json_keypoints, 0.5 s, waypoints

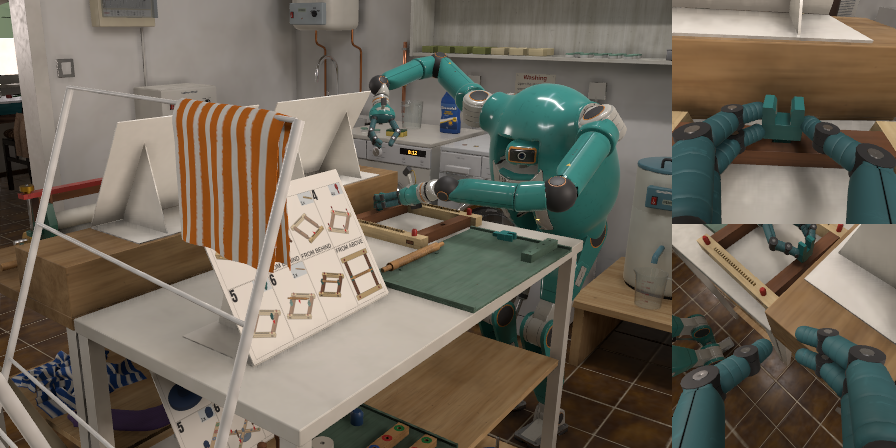R 364 -379 193, 33 57 -75, 87 -50 0, 20, tips 0 -19 145, 12 18 146, -12 18 146. L 541 -167 63, 22 -93 -30, -97 -23 -1, 31, tips 0 23 144, 12 -24 146, -12 -25 146. Base. Camera 1800 1362 577, -55 -78 -29, -82 58 0
{"right": {"points": [323.9, -447.9, 282.6, 346.3, -369.1, 192.7, 381.2, -389.1, 192.8], "thumb": [0.0, -19.3, 145.3], "index": [11.5, 18.2, 146.5], "middle": [-11.5, 17.9, 146.3]}, "left": {"points": [514.8, -55.3, 100.0, 516.1, -172.3, 63.3, 565.7, -160.8, 63.6], "thumb": [0.0, 23.5, 144.0], "index": [11.5, -23.9, 145.7], "middle": [-11.5, -25.0, 146.1]}, "base": [0.0, 0.0, 0.000]}

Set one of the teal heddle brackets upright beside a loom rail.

{"right": {"points": [324.0, -447.5, 282.7, 346.3, -368.9, 192.5, 381.2, -388.9, 192.7], "index": [11.5, 18.3, 146.4], "middle": [-11.5, 17.8, 146.3]}, "left": {"points": [515.0, -55.4, 90.2, 522.6, -170.9, 53.5, 559.4, -162.4, 53.7], "thumb": [0.0, 21.6, 143.5], "index": [11.5, -22.5, 145.2], "middle": [-11.5, -23.5, 145.6]}, "base": [0.0, 0.1, 0.000]}
